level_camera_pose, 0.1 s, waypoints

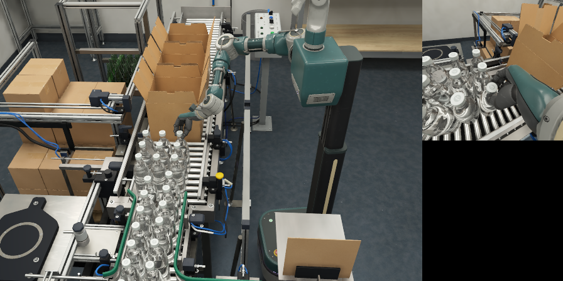R -173 1212 1466, -34 87 -36, -72 0 70, 19, tips 15 34 123, 21 68 125, 4 67 125, -12 62 121, -28 64 109. Base. Camera 1436, -2 65 76, 100 3 0
R457803616466587464428500570019t500500500i500500500m500500500r500500500l500500500 B500500500

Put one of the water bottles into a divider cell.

R457801616466587465429500570005t503521492i499485495m500490497
